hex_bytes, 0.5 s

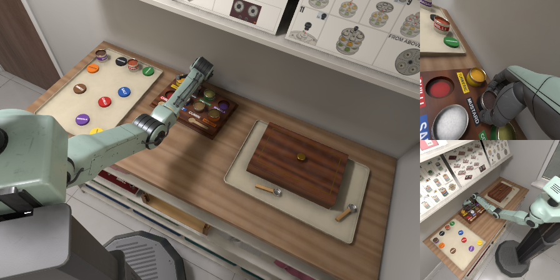R -16 1028 986, 0 100 0, -8 0 100, 46, tips 20 22 149, 31 87 150, 8 87 150, -13 52 67. Base. Camera 1075, 4 83 55, 100 -5 0

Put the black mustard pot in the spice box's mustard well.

8057FF6108008008008417FA75281580888C80E80488B81180080080E800800800
